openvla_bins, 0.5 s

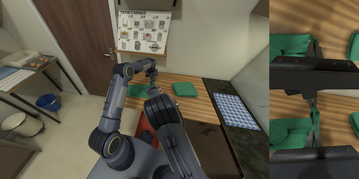R 161 -11 809, 14 -15 98, 99 -6 -15, 5. L 171 -104 893, 21 47 86, 98 -9 -19, 4. Base. Head 29 49. Camera 719, 0 -66 -75

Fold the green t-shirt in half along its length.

88 108 107 127 136 121 16 87 108 108 126 140 118 3 128 128 128 128 128
